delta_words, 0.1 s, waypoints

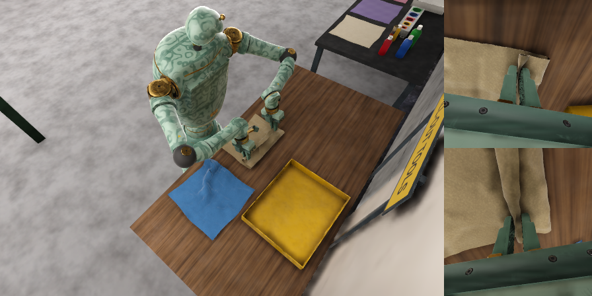R 74 1077 658, 20 97 -17, 73 -26 -64, 13. L 231 1075 831, 18 97 -18, 72 -26 -64, 7. Base. Camera 1106, -4 83 55, 100 5 0

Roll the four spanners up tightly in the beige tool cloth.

R left 25 up 9 away 19 tipaway 0 open 9 L left 24 up 10 away 21 tipaway 0 open 16 B500500500
